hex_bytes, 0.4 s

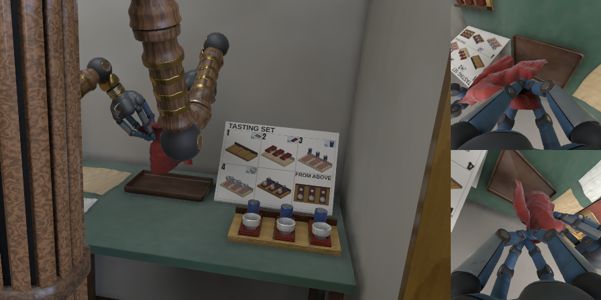R -119 313 1497, -33 88 35, -88 -42 23, 0, tips 0 -9 178, 13 3 179, -4 10 178, -13 0 180. L -247 398 1479, 57 80 16, -55 53 -65, 0, tips 0 8 179, 10 1 183, -1 -11 180, -10 -1 181. Base. Camera 617, 2 28 96, 100 -6 0

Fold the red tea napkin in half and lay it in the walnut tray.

7CD76186B8DA7A69EEFFF80080080080080080080080080080080080075C74F7907086F089BFFF800800800800800800800800800800800800800800800
